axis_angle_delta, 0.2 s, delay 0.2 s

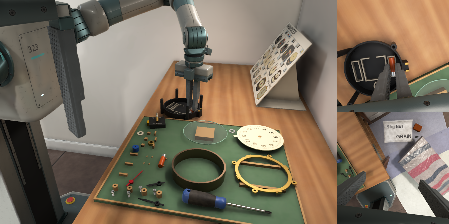R 427 -488 349, 0 0 -100, -58 -82 0, 128. L 522 241 36, 0 0 -100, 94 -34 0, 12. Base. Camera 626 -665 508, -19 86 -48, 98 21 0

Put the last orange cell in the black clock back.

right position: 0.0 0.0 0.0
left position: 0.0 -0.6 5.8; rotation: 0.01 0.02 -1.00 6.6; gripper: 2.2
base: 0.0 0.0 0.0
